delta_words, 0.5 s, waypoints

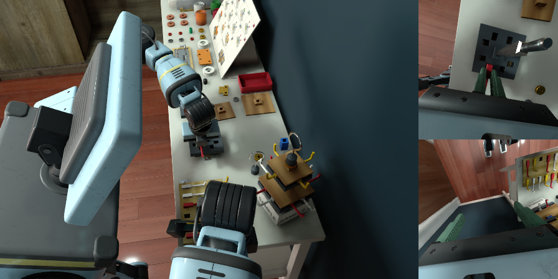R 13 655 266, 0 100 0, -13 0 99, 110. L -60 909 789, -4 96 29, 99 0 13, 11. Base. Camera 1837, -3 75 66, 100 3 0

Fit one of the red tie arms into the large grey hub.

R left 1 away 1 tipaway 0 L down 4 tipaway 0 close 11 B500500500
